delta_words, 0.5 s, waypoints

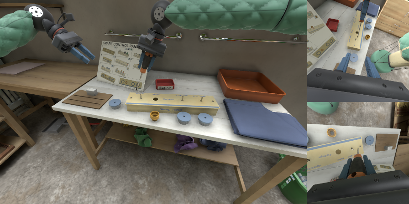R -40 203 553, -35 93 3, -93 -36 1, 33. L -286 166 561, 71 70 -5, -7 0 -100, 44. Base. Camera 438, 0 59 81, 100 0 0

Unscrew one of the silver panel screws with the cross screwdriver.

R left 58 down 2 away 11 tipnear 13 cw 53 tipright 13 close 33 L left 2 away 1 tipaway 0 B500500500
